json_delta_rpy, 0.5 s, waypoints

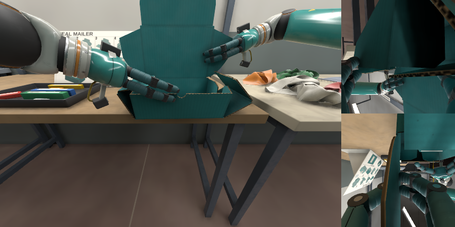R 624 -127 952, 1 93 -36, -100 -1 -6, 0, tips 0 -7 145, 12 7 146, -12 7 146. L 490 38 890, 57 -72 -39, 81 57 13, 120, tips 0 70 145, 12 -68 147, -12 -67 147. Base. Head 0 28. Camera 190 0 962, 88 0 -47, 0 -100 0

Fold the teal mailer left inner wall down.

{"right": {"position": {"x": 0.0, "y": 0.3, "z": 0.0}, "rotation": {"roll": 0.0, "pitch": -0.1, "yaw": 0.0}, "thumb": {"thumb_x": 0.0, "thumb_y": 24.3, "thumb_z": -15.0}, "index": {"index_x": 0.0, "index_y": -21.0, "index_z": -11.0}, "middle": {"middle_x": 0.0, "middle_y": -17.1, "middle_z": -8.2}}, "left": {"position": {"x": 0.2, "y": -0.2, "z": -5.9}, "rotation": {"roll": -0.1, "pitch": 0.1, "yaw": 0.0}, "grip": 0.81, "thumb": {"thumb_x": 0.0, "thumb_y": -9.1, "thumb_z": 1.2}, "index": {"index_x": 0.0, "index_y": 6.6, "index_z": 1.0}, "middle": {"middle_x": 0.0, "middle_y": 6.4, "middle_z": 0.5}}, "base": {"forward": 0.0, "left": 0.1, "turn_left": 0.0}}
